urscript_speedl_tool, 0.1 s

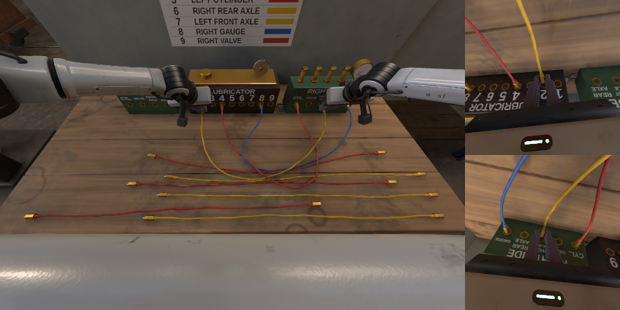R 368 450 514, 6 82 57, -100 7 -1, 14. L -122 455 510, 7 82 57, -100 9 -1, 14. Base. Head 0 57. Camera 519, 0 84 54, 100 0 0

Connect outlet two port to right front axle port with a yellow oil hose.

speedl(in_tool([-0.018, -0.001, 0.011, -0.10, -0.01, -0.14]), a=5) # right
rq_move(255) # right
speedl(in_tool([-0.023, 0.003, 0.017, 0.11, -0.08, 0.15]), a=5) # left
rq_move(254) # left
set_base([0.000, 0.000, 0.00])
set_head([0.00, 0.00])
